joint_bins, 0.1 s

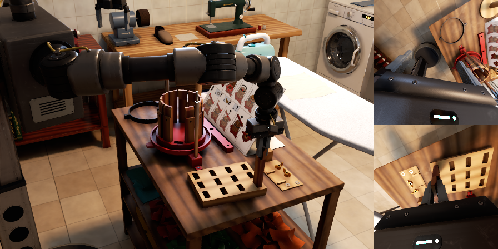R joints 98 36 -124 62 -67 18 43, 617 -442 960, 0 -1 -100, -96 27 0, 10. L joints 144 39 -128 116 -72 36 -160, 451 309 1219, 0 0 -100, 65 -76 0, 110. Torso joints 804. Base. Camera -183 -1204 1681, 48 72 -50, 84 -55 1

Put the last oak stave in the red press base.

135 129 129 132 121 129 125 1 128 128 128 128 128 128 128 255 128 128 128 128
